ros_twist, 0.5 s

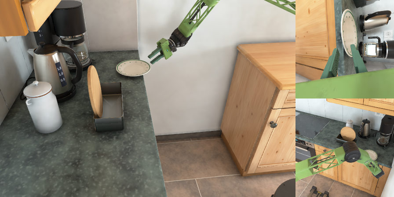R 1079 -86 30, 42 82 -39, 18 35 92, 33. Base. Camera 537 988 626, 37 -72 -58, -89 -46 0

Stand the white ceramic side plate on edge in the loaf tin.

twist: {linear: {x: 0.034, y: 0.076, z: -0.034}, angular: {x: 0.00, y: 0.00, z: 0.00}}
gripper: {position: 0.033}
cmd_vel: {linear: {x: 0.000, y: 0.000}, angular: {z: 0.000}}
